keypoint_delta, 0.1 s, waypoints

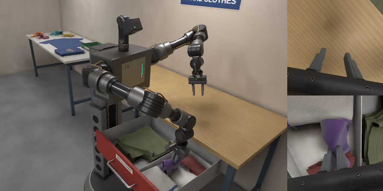R 208 858 945, -13 98 16, -66 -20 72, 8. L 388 609 1306, 16 98 -12, -91 20 36, 45. Base. Camera 968, 2 44 90, 100 -4 0

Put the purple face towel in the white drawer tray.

R503505485496498507501500500 L500500501500500498500500498 B500500500
